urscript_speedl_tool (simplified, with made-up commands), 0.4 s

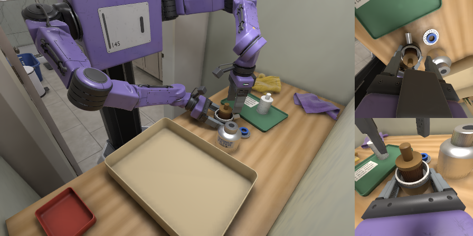R 189 489 558, 89 36 -28, -30 0 -95, 77. L 216 405 552, 0 100 -1, 5 -1 -100, 64. Camera 511, 1 66 75, 100 -2 0

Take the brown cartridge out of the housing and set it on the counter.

right: speedl(in_tool([0.000, 0.000, 0.000, 0.00, 0.00, 0.00]), a=5)
right: rq_move(71)
left: speedl(in_tool([-0.031, -0.010, -0.027, 0.00, 0.00, 0.00]), a=5)
left: rq_move(80)
